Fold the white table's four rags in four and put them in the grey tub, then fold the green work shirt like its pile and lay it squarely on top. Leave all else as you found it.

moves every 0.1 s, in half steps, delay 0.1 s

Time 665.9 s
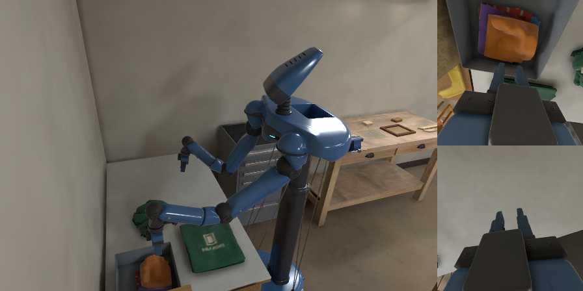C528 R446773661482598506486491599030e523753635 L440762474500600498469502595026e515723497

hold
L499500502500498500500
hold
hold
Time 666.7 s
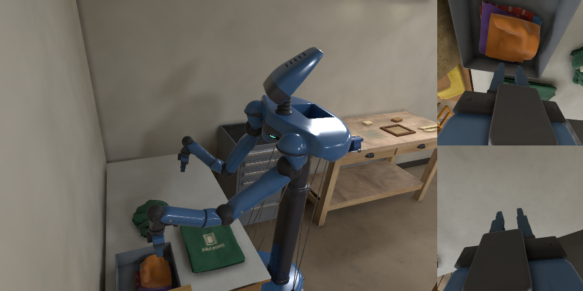C528 R446773661482598506486491599030e523753635 L441762473499600500468500595026e515724497

L501500498
L501500498
hold
hold
L496520505501500498494
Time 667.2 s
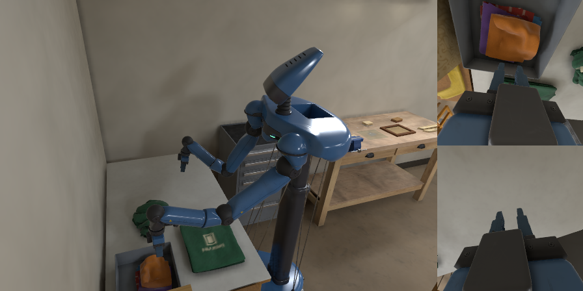C528 R446773661482598506486491599030e523753635 L441762473499600499468500595026e515724496

L492540509
L491548511
L492548509
L494548511500500500494
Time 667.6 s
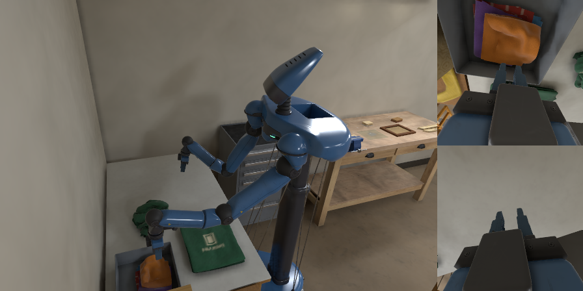C528 R446773661482598506486491599030e523753635 L439770475501600500468500595020e515724497

L494544511
L495526506500502500495
hold
hold
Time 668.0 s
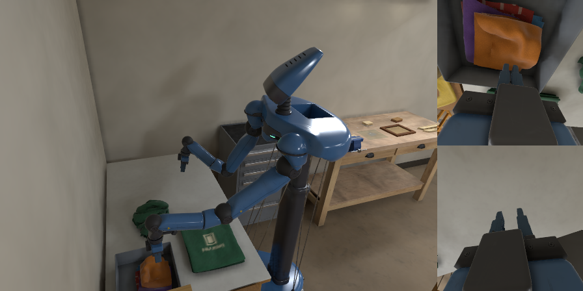C528 R446773661482598506486491599030e523753635 L438778476501600500469500595007e515724498

hold
L501514498
L501530498
L501534498500498503503
L500532497500498503503
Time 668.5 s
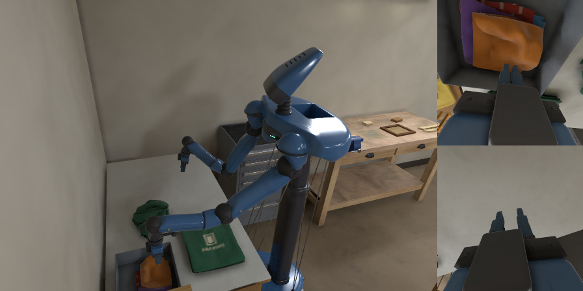C528 R446773661482598506486491599030e523753635 L438781476501600500469500595007e515724498

L500532497500500500503
L498532499500500500497
L500534500
L501532498499500502497
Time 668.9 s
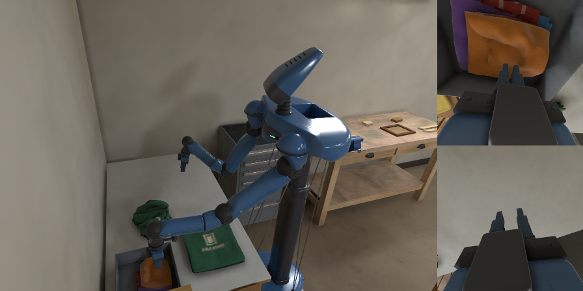C528 R446773661482598506486491599030e523753635 L438789476500600500468500595010e515723498

L501518498500500500497
hold
L500498500500500500497
hold
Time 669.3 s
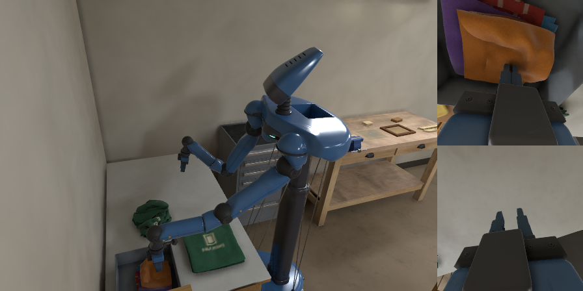C528 R446773661482598506486491599030e523753635 L438793476500600500468500595005e514723497

L500500500500500500507
hold
hold
L502500494
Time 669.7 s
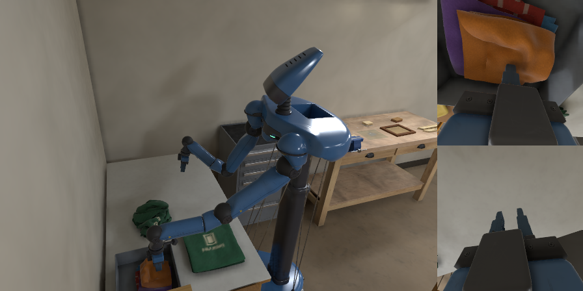C528 R446773661482598506486491599030e523753635 L438793476500600500468500595004e514723497

L504500488499500502497
L505500484
L505500484
L505500484500500500507
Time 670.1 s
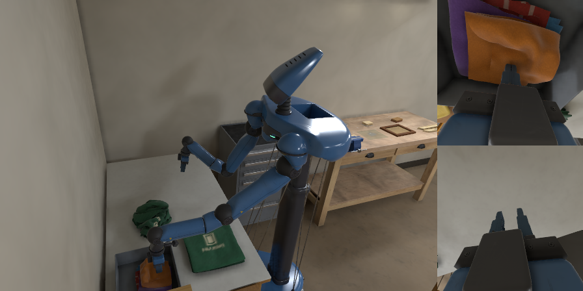C528 R446773661482598506486491599030e523753635 L439793473499600500468500595000e515723497

L504500485
L502500491
hold
hold
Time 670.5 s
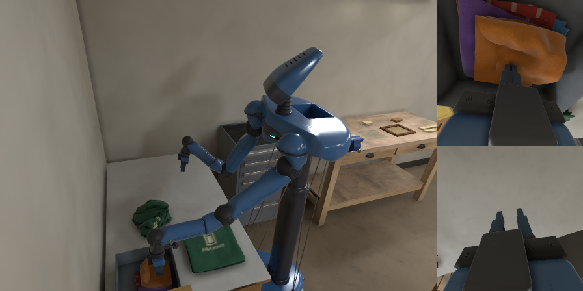C528 R446773661482598506486491599030e523753635 L440793470500600500468500595004e515723495

hold
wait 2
L503484493
L506470487
L506478489
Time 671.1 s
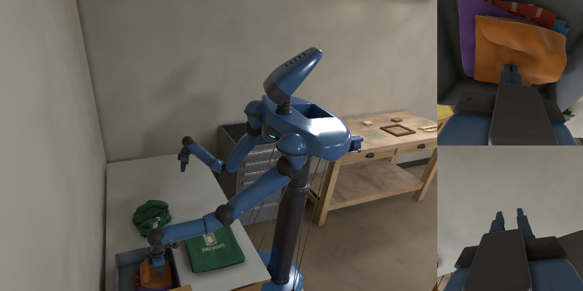C528 R446773661482598506486491599030e523753635 L440792470500600500468500595004e515723495

L503492497501500498500
hold
hold
L504500488500500500540
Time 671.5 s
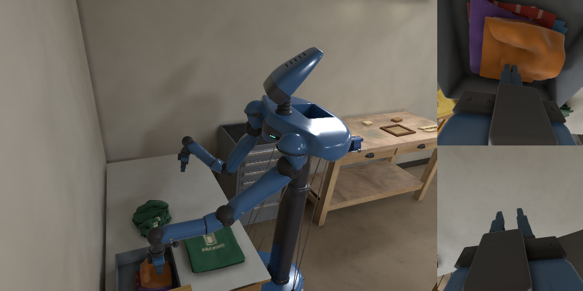C528 R446773661482598506486491599030e523753635 L440789469500600500468500595004e516723494

L509500476500500500540
L510500472500500500540
L507500475500500500540
L505500484500500500540
